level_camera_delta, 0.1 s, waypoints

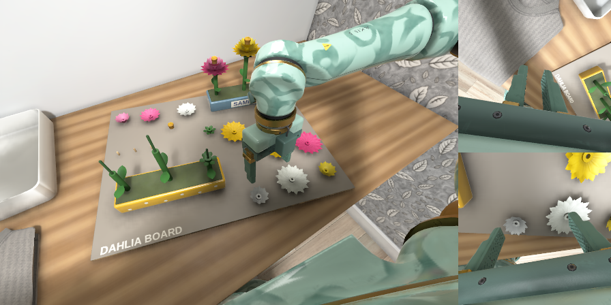R 91 365 227, 9 99 -14, 84 0 54, 92. L -415 195 18, 0 100 0, 48 0 88, 21. Base. Head -24 54. Camera 1226, 0 81 59, 100 0 0

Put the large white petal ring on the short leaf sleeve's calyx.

R558528502499509499500 L501500501500501500500 B500500500 E501500
